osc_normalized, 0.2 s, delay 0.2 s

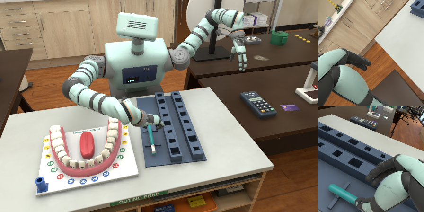R 583 -37 75, -45 4 -89, 11 99 -1, 33, tips 12 17 104, 17 62 106, 3 63 105. L 417 414 221, 0 0 -100, -100 0 0, 81, tips 13 10 103, 18 -89 104, 3 -90 105. Base. Camera 1342 -210 733, -79 21 -58, 26 97 0

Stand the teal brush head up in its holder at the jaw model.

[0.006, -0.002, -0.031, 0.003, 0.036, 0.012, 0.17, 0.000, 0.000, 0.000, 0.000, 0.000, 0.000, 0.000, 0.000, 0.000, 0.000, 0.000, 0.000, 0.000, 0.000, 0.000, -1.00, 0.000, 0.000, 0.000, 0.000, 0.000, 0.000, 0.000, 0.000, 0.000, 0.000, 0.000, 0.000]
